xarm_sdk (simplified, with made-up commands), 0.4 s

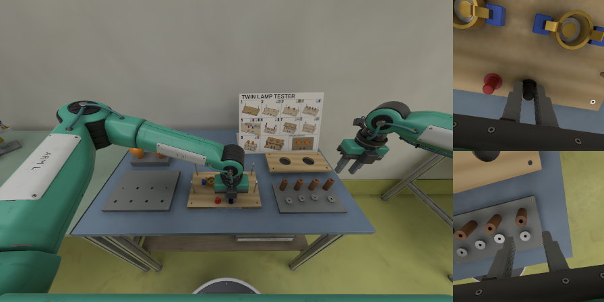R 491 -424 141, -1 0 -100, -6 -100 0, 38. L 439 -17 36, 0 0 -100, 1 -100 0, 17. Base. Head 0 42. Camera 139 -2 553, 74 0 -67, 0 -100 0
right.set_servo_cartesian([491.2, -423.9, 141.4, 179.8, 0.3, -3.5])
right.set_gripper_position(294)
left.set_servo_cartesian([438.7, -17.4, 36.3, 179.9, 0.0, 0.5])
left.set_gripper_position(130)
base.move(0.0, 0.0, 0.0)
head.move(0.1, 42.1)

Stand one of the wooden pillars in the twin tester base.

right.set_servo_cartesian([491.0, -423.9, 141.3, 179.8, 0.3, -3.5])
left.set_servo_cartesian([438.4, -17.2, 44.0, 179.8, 0.0, 0.5])
left.set_gripper_position(207)
head.move(-0.1, 42.1)
